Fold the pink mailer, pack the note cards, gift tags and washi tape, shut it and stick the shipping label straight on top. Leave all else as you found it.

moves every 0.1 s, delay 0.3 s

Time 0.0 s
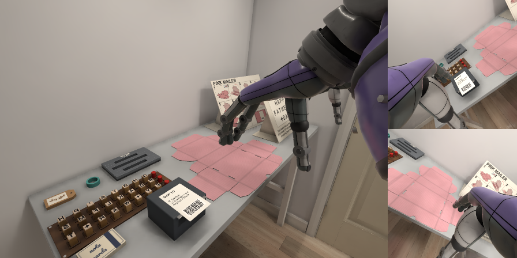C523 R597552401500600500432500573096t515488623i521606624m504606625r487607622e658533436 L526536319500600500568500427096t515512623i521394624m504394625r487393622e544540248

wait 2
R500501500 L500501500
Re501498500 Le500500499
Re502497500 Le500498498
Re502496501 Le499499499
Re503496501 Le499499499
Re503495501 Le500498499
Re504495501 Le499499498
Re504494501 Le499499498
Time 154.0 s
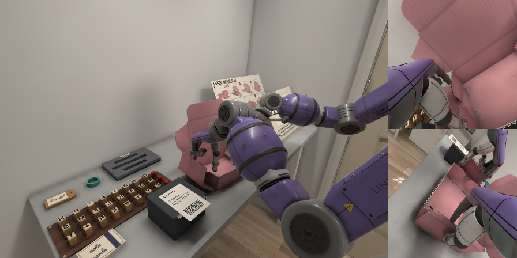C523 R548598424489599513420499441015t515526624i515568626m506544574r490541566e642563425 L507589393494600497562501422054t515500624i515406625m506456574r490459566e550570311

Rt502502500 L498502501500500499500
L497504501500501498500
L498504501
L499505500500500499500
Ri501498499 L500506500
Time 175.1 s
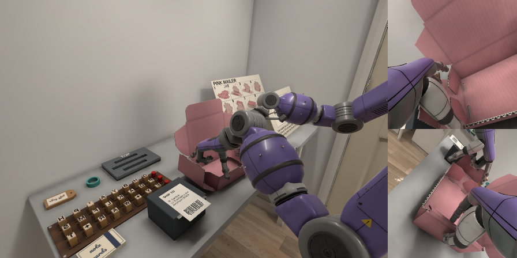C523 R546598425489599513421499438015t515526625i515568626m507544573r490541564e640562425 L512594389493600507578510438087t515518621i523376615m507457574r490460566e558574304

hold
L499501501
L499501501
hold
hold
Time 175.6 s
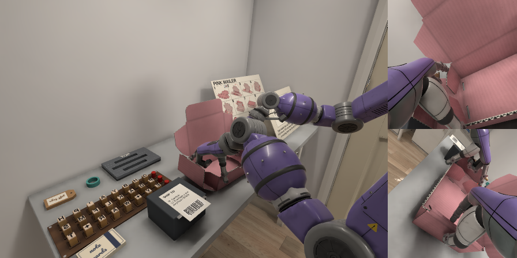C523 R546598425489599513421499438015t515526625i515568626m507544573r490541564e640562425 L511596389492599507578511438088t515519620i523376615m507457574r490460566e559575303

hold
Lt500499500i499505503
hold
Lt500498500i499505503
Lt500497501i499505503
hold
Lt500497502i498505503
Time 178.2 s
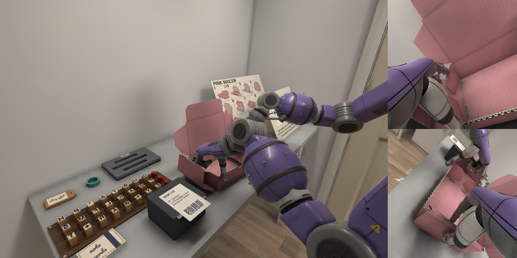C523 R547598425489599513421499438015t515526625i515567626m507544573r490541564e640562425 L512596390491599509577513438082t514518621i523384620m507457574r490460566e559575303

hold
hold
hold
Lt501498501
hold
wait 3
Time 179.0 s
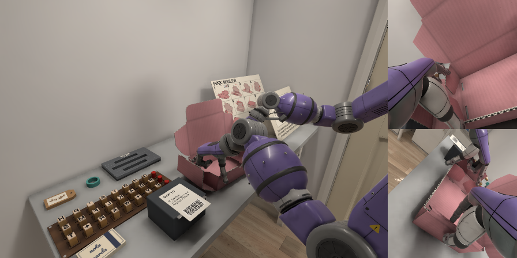C523 R547598425489599513421499438015t515526625i515567626m507544573r490541564e640562425 L512596390491599509577512438083t514519620i522384620m507457574r490460566e559575303

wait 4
Rt500509498i501492498 L500494499t500499500i499502501
Rm500500499 L502483499t500501500i500499500
Rt501510498i502491498r500500499 L502475498i501498499
Rt501511498i502491498m500500498 L503474496t500499501i498502501
Rt501512497i502490497r500500498 L504475493t500496501i495505502
R500501500500501500500t500512497i501488497 L504477490t501495502i494507503
Rt500513496i501487496m500500499 L503480486t501496502i496506502
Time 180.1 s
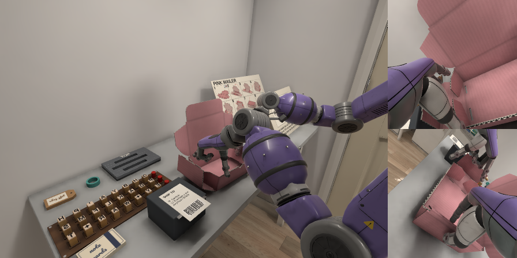C523 R547598425489599513421499438012t515528624i515566626m507544572r490541564e640562425 L513587388492599508578511438083t514519621i522386621m507457574r490460566e557574305

Rt501514496i502486496r500500499 L502484484
L501491489i499502501
R501500500t502516495i503484495m499500498
L500500500t500499500
Rt501518495i502482495r500501499 L500500500
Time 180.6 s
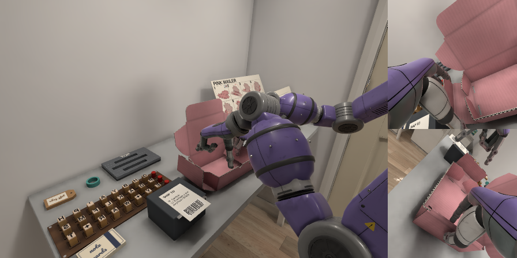C523 R547598425489599513421499439011t515529624i515566625m507544570r490541562e641562425 L514577382492599508578511438073t515513623i516393623m507457574r490460566e555573302

Rt501519494i502481494m500500499
Rt502520494i503480494
Rt502521493i503479493r500500499
Rt503522492i504478492m500500499
hold
Rt502524491i504476491r500500499
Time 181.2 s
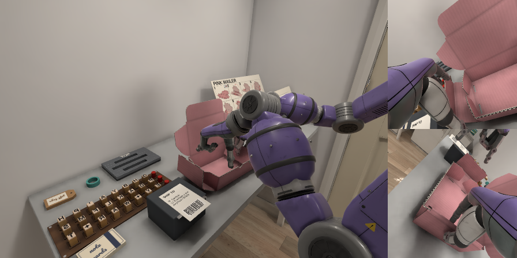C523 R547598425489599513421499439010t515529624i515565626m506544568r490542561e641562425 L514577382492599507578511438071t515512623i516395624m507457574r490460566e555573302

R505500503500499500500 L501502500504501495500
R511500507500498500500t502526491i504474490m500500499 L503505501508501490500
R514501510500498500500t503526490i505473489r500500499 L504506501509501488500
R514501510500497500500t503527489 L503506501509502488500
R513500510500497499500t503528489i505471488m500500499 L503506501509502488500
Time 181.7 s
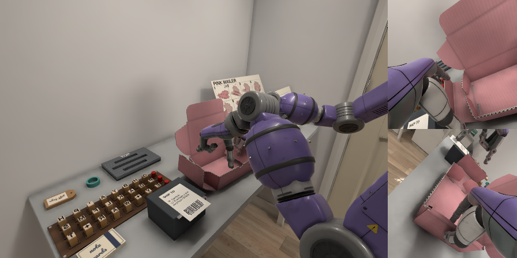C523 R550598427488598513422499437009t515530624i515565625m506544567r490542559e643562426 L515579382502599515578508438071t515512623i516395624m507457574r490460566e556573301

R514500510500497499500t503529488i506470487 L503506501510502488500
R514500510501497500500 L503506502510502488500
R514500510501497500500t503531487i504469486m500500499r500501499 L503507502509501487500
R514500510500498499500t504532486i506468485 L503507501509501487500
R513501509500498499500 L503506501509502488500
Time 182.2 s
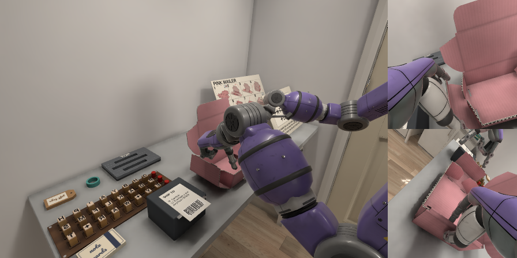C523 R558598432487598512426499433009t515530624i515565625m506544565r490542558e649561429 L518581384525592531576500435071t515512623i516395624m507457574r490460566e560575299

R514501509500497500500t504534485i507466484 L504507501510502488500
R513500509500497500500t503534484i506465483m500501499r500500499 L503507502509501488500
R508500507t503535483i507464482 L502505501505501493500
Li499498499
Rt503536482i507463480m500500499 L500500500500500499500
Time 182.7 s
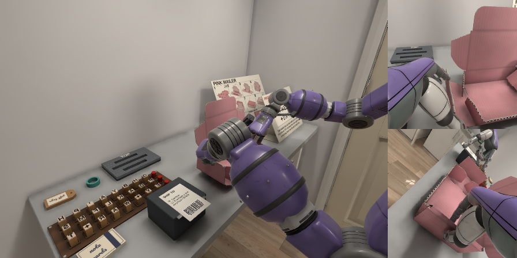C523 R564598437487598512429499430008t516531624i515565625m506544564r490543557e655559431 L520584385545579542574494433071t515512623i516395624m507457574r490460566e563577298

Rt503537482i508462480
L500500500500500500500i500498499
hold
Li500498499
Lt500501500i500496499
Rr499501499 Lt500507498i501489496m499495512r500500506
Lt500515492i503480489m498475533r499491529
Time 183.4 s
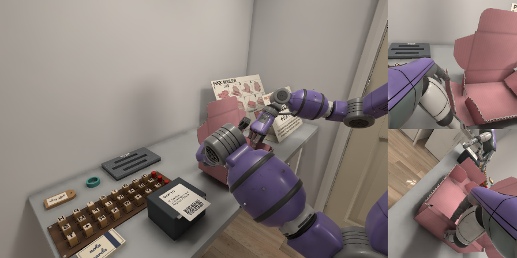C523 R565598437487598511429499430008t516531624i515564625m506545563r490542557e656559431 L520584385547577544574493433070t515512623i515397625m507457574r490460566e563577298

Lt501520487i505479486m497435538r497453548
Lt499517487i505482486m499422521r498425537
Lt499511490i503494493m500441502r499425512
Lt499506494i501495494r499455493
Lm500489495r500482493
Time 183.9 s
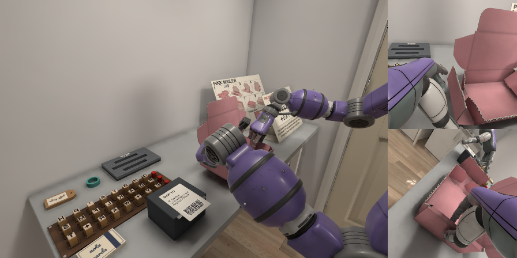C523 R565598437487598511429499430008t516531624i515564625m506545563r489543556e656559431 L521584385547577543574493433096t515533611i520373610m504388615r488405616e563577298

Lr500489494
Li504499501m500505507r497502504
Lm500505507r497500503
Li504499501m500505507r497500503
Li502497498m500499502r499495499
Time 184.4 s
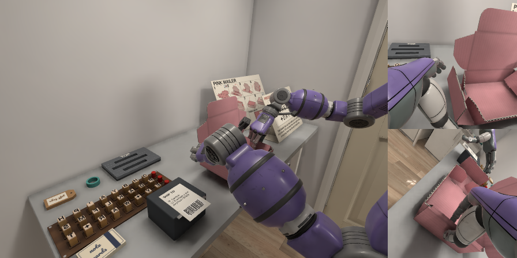C523 R565598437487598511429499430008t516531624i515564625m506545563r489543556e656559431 L520584385547577543574493433096t515536607i521370607m504371610r487372607e563577298

Li501496498m500496501r499494498
Li500496498m500495500r500494497
Li500497498m500495499r499494496
Li500496497m500494499r499494496
Lm500494498r499495496
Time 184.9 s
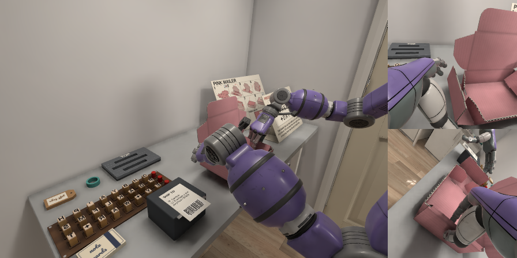C523 R565598437487598511429499430008t516531624i515564625m506545563r489543556e656559431 L520584385547577543574493433096t515536607i526366606m504372616r484368608e563577298

Lm500495498
Rt502537482 Lm500494498r500498499
Lm500495498
Lm500495498
L498506503499501501500m500495497
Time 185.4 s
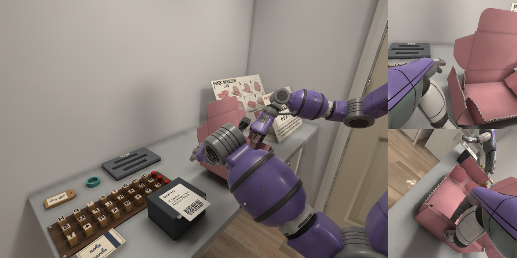C523 R565598437487598511429499430008t516531624i515564625m506545563r489543556e656559431 L520584385547577543574493433096t515536607i526362603m504363614r483361603e563577298

L494515506498502503500m500495497
L491521509496503505500m500495497
L490523510496503505500
L493524509496502505500
L497524509496501505500
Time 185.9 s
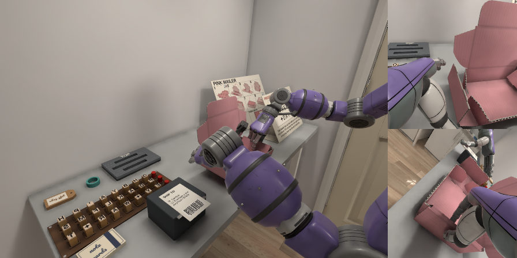C523 R565598437487598512429499430008t516531624i515565625m506545563r489543556e656559431 L518591388544581539571494430096t515536607i526362603m504354609r483360603e562576300

R501500500 L501523510
L506520512500500500500
L509514511502500498500
L508505509504499496500
L507500507506499494500
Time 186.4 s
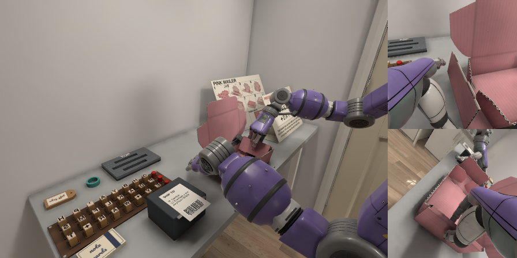C523 R565598437487598512429499430008t516531624i515565625m506545563r489543556e656559431 L518603393542584535570495429096t515536607i526362603m504353608r483360603e563577304

L507499507507500494500
L507499507506500494500
L507499508506499494500
L508499508506499494500
L508499508506500495500
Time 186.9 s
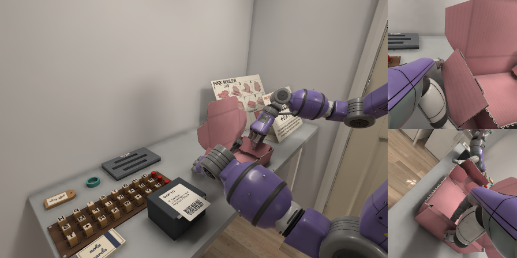C523 R565598438487598512428499430008t516531624i515564625m506545563r489543556e656559431 L522603397551575543570494429096t514536606i526361602m504353608r483360603e565578305

L508500509506500495500i500502502e502501500
L509501509506499494500i499503503e501501498
L507503508504499495500i498504504e502501498
Rt501538481 L504504505t499500500i497505505
hold
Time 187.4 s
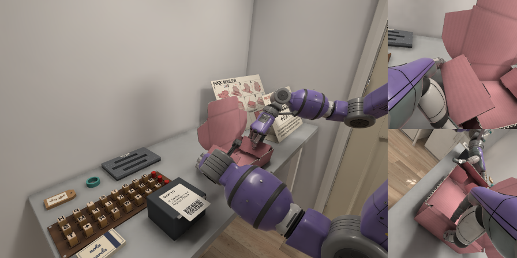C523 R566598438487598512428499430008t516531624i515564625m506545563r489543556e656559431 L526600400557565550569494428096t516537606i527361602m504353608r483360603e566578306

hold
hold
L501504502501500499500
L500502502501501498500
L500502503501501498500
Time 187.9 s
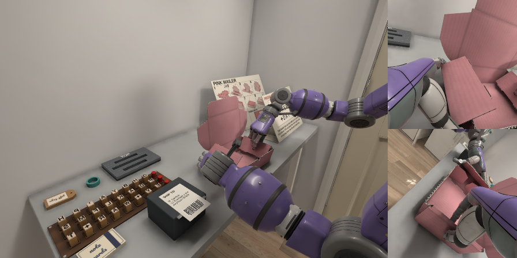C523 R566598438487598512428499430008t516531624i515564625m506545563r489543556e656559431 L526600401558563551569495428096t517537606i527361602m504353608r483360603e566578305

L501501503501500498500
L502501504502500498500i499500500
L503501505502500498500i498500499
L503502505501500498500
L504503506501500498500i497501500
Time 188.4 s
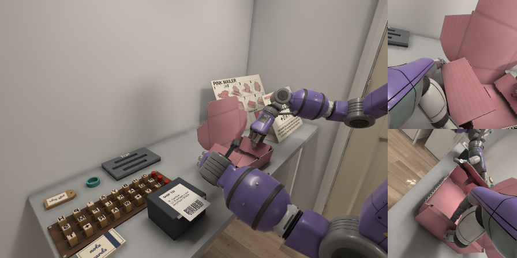C523 R566598438487598512428499430008t516531624i515564625m506545563r489543556e656559431 L526599402561560552568495427096t517537606i526361602m504353608r483360603e565578306

L504503506501500498500i498501501
L503502505i499502503e499499499
L502502503501500499500e498499497
hold
Li502501501
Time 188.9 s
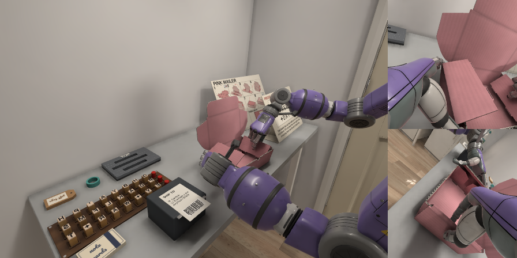C523 R565598438487598512428499430008t516531624i515564625m506545563r489543556e656559431 L528599404562558553568494427096t517537606i524361602m504353608r483360603e566578307

Li502502502
L500502501500500500500i503503502
L500503501
L501503502500501499500i500503502
L501504502500502499500i498502502
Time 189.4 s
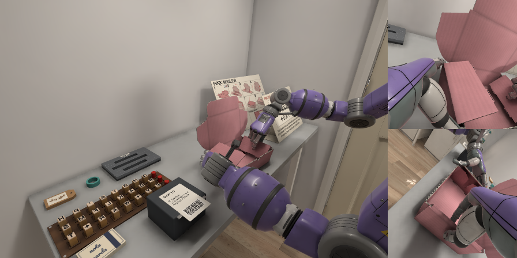C523 R565598438487598512428499430008t516531624i515564625m506545563r489543556e656559431 L528599404562557553568494427096t518537606i527361602m504353608r483360603e565578306

L501504502500502499500
L502505502500502498500
Li499499500
Li499500501
hold
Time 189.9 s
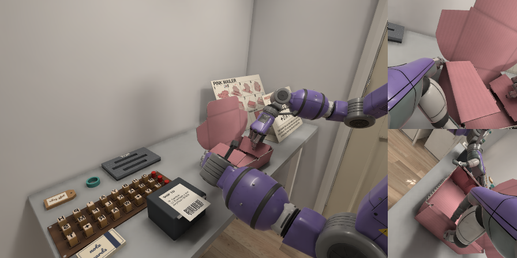C523 R565598438487598512428499430008t516531624i515564625m506545563r489543556e656559431 L529601405565556552566492426096t516537606i526362603m504353608r483360603e565577307

Li500503503
Li501501501
Rt500529488i506470487 L501501501i501500500
Rt499510497i502489497
R499500499t500499500i500501500 Li499500500
Rt500499500i500501500 Li500500501
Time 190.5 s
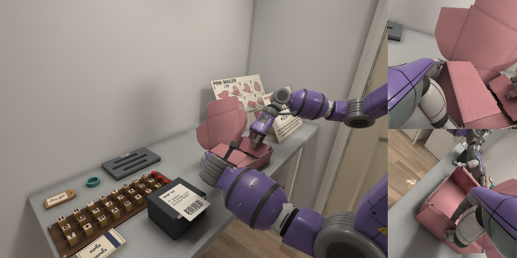C523 R565598437487598512428499430009t516531624i515564625m506545563r489543556e656559431 L529601405565555552566492426096t515537606i525360601m504353608r483360603e565577308

Rt500500499i500502500
R500501500t499500500i500502500 Li500501501
Li499505505m500508505r501504503
Rt499500500 Li497510508m500512506r503506504
Rt499501499 Li497511508m500510505
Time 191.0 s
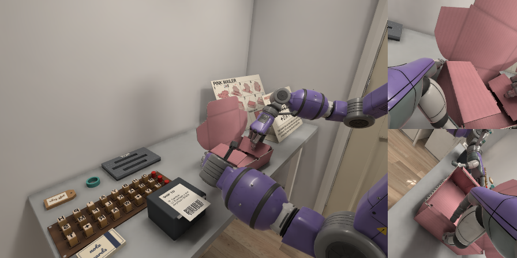C523 R565598437487598512429499430014t516527624i515567625m506545563r489543556e656559431 L529601405565555552566492425096t515537606i525360601m504353608r483360603e565577308

L501501501i498509505m500508503r502503501
R499501499t500504498 Lt500498501r500503501
Rt500506499i501495499m500499511r501497510 L501501502t500497503i500502498
R499500499t500514498i502488497m500499509r501497508 Lt500498502i499511505m500511501r502512505
Rt501523494i503479493m500500504r500499504 Lt500494506i500505502m500512501
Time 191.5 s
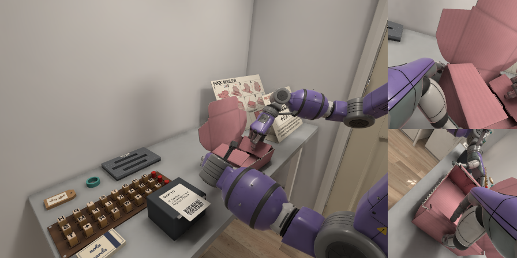C523 R565598437487598512429499430018t516524624i515568625m506545563r489543556e656559431 L529601405565555552566492426096t515537606i521371609m504368616r486368608e565577308

R499500499t502530490i504473490m500500497r500500497 L501500501i500502501
Rt502526492i503480493r500500497 Lt501496504i501501501m500507502r500504502
Rt502522494i503485495m500500497r500500497 L501500501t501489506i500508505m500510504r500505504
Rt501517496i501491498m500500497r500501497 Lt502477511i500516508m500514505
Rt501513497i501495499m500500497 Lt503468514i500521509m500517505
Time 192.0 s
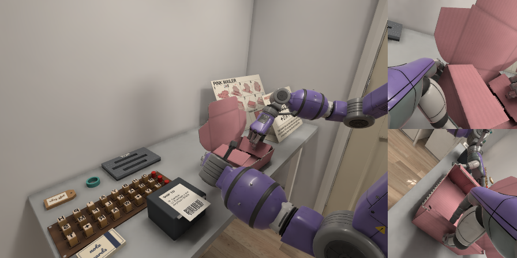C523 R565598437487598512429499430012t516525624i515562624m507543568r490541560e656559431 L529601405565555551566492425096t514534610i520374610m504378616r488380613e564577308

Rt501510498i500498500m500500497r500501498
Rt502508498i500501500m500501498r500501498 Lt504472510i500514505m501511503r500502501
Rt503508498i500502500m500501500r500501500 Lm501508502r500503502
Rt503507499i500503501m500500502r500500502 Lt504485504i500506503m500506502r500505503
Rm500500504r500499503 Lt504494501i500502503m500503503r500506504
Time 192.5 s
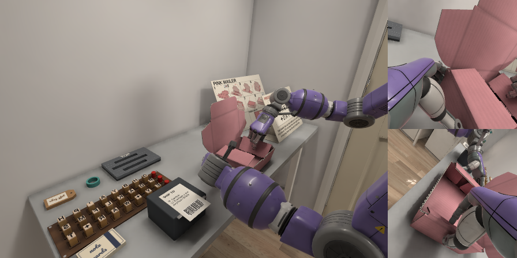C523 R565598437487598512429499430016t514522625i516562624m507544564r490542557e656559431 L528601405566556551566492425096t512512621i520391618m504393622r488384616e564577308

Rt504514498i500499500r500499503 Lt504497500i501504504m500506503r500510504
Rt504516497i500496498m499500500r500499500 Lt504499500i501502503m500505502r500510502
Rt504515498i500497499m500500498r500501498 Lt504502500i501501502r500508501
Rt504514498m500500497 Lt504498502i500503503m500507500r500507500
Rt504520496i501495499 Lt505498502i500503502m500505500r500507500
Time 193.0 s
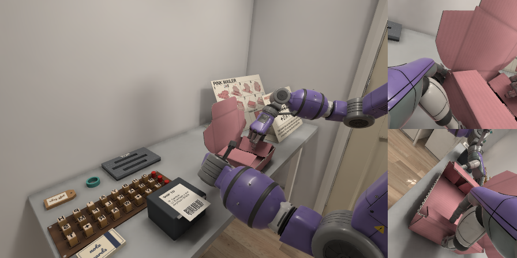C523 R565598437487598512429499430019t515520625i516564624m506544567r490541559e656559431 L529601405566556551565492425096t510509622i521396623m504400625r488397621e564577308

Rt504520495i501491498r500500499 Lt505497502i500502501
Rt504518496i501493498m500501499r500500499 Lt505497502
Rt503514497i500497499m500501499 Lt505497502
Rt503512498i500499500m500501499r500501499 Li501499500
Rt503510498i499500500 Lt504496502m500499500
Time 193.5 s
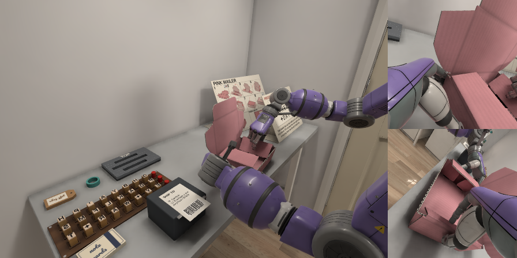C523 R565598437487598512429500430015t516523625i516562624m507544564r490542557e656559431 L528601405565556551566492425096t510515622i520398625m504405625r488405621e564577308

Rt502508498i500501500m500499501r500500501 Lt502510496i501489496m500486499r499490499
Rt501507499i499502500m500499503r500499502 Lt502513494i502490497m501482498r498483496
Rt501506499m500499504r500498503 Lt502514493i502493497m501482497r497483496
Rt502509498i500499500r500499503 Li502492496m501482495r497483494
Rt503513497i501494499m500500501r500500501 Li502488494m500483494r498484492
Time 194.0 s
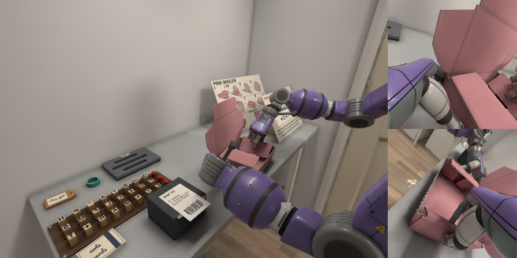C523 R565598437487598512429499430016t515524624i515565625m507544565r490542558e656559431 L529601405566555551565492425096t510525617i522390622m504391624r487392619e564577308

Rt503515497i502491498m500500498r500501499 Li501488493m500483492r499484491
Ri501490498r500501497 Li501489493m500484491r499485490
Ri501491498m500500497 Lm500487493r499489492
Rt502511497i500493498m500501498 Li500493495m500491495r499492494
Rt502508498i500496499r500500499 Li500494495m500494496r499495496
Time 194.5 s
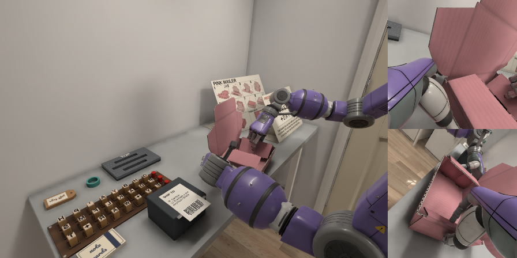C523 R565598437487598512429499430013t515526624i516565625m507544565r490543558e656559431 L529601405565555552566492425096t511530614i524376615m504364614r484368607e564577308

Rt502506499i500498500 Li500494495m500494497r500496498
Rt502505499i500499500m500500502r500500501 Li501494495m500495497r500497498
Rt501504499i500500499m500499503r500499503 Li501494495m500496498r500497498
R499501500500499500500t502514497i501491498m500499504r500499504 Li501494495m500495496r499496497
R500501501500496500500t504528491i504478492 Li501494495m500495496
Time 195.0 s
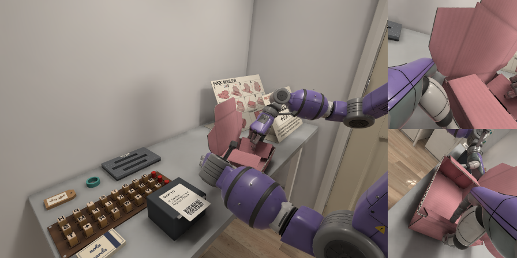C523 R565598437487598512429499430015t515525624i515565625m507545564r490543556e656559431 L529601405565555551566492425096t511530614i524372612m504354608r483360602e564577308

R500500501500495500500t505540482i506466484m499500500r500500499 Li501494495m500495496r500497498
R500500501500495500500t506540481i507465482m500501498 Li500494494
R500500500500495500500t505540481i506465482m500500497r500501497 L498501496499500500500i500494494
R500500501500495500500t504538482m500500497r500501498 L494502489497500501500i500495494r500500499
R500500501500495499500m500501498r500501498 L491501483495500503500i501495494r500499498
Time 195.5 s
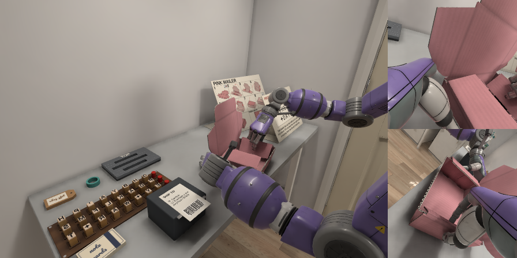C523 R565598437486598511434499425010t517529624i516563625m506544566r490542559e654559431 L529601405565555552566492425096t511530614i525364605m504347602r482355598e564577308

R501500501501494499500 L490499481492500505500i501496496r499498497
R501500501501496500500 L492498482490500506500i501496495r499496495
R501501501500498500500 L492497481489500507500
L493497481489500507500i501496496
R500500500 L494496482489500506500i501495494r500500499
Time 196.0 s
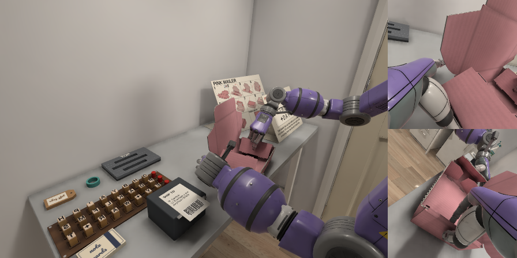C523 R565598438485598509441499419009t518530623i515564625m507545563r490543556e653558432 L524601396560567543567488426096t512530614i526359601m504347602r482355597e561576303

R500500500500502499500 L495494483490500506500
R500500500500505499500 L496490485492500505500i500500499
R499500500501506500500 L498486486493500504500i500501501r500497496
R499500500501507500500 L499483488494500503500
R499500500500508500500 L499481493496500505500
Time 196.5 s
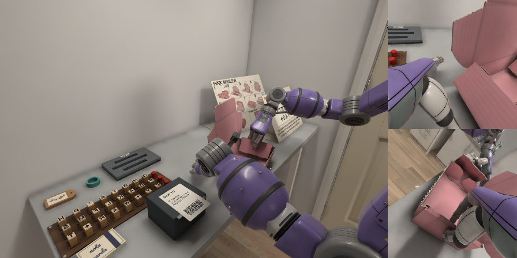C523 R565598438486599509438499422009t517530623i515564625m507545563r490543556e653558432 L521598386551580531569483429096t512530614i526356596m504347602r482356599e557573296

R499500500500507500500 L497479500498498508500r500498497
R499500500501505500500 L495478505500497510500
L495479507500497511500
R500500500500501500500 L496484505500497509500
L498492502
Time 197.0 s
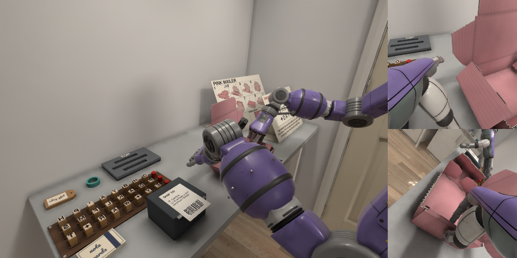C523 R565598438487598511430499429009t517530623i515564625m507545563r490543556e655559431 L519588385540587529573488432096t512530614i526356597m504347602r482355597e553571295

L500498501500500501500
hold
hold
Li500502502m500501501
Lt500496502i496510510m499522516r500505505
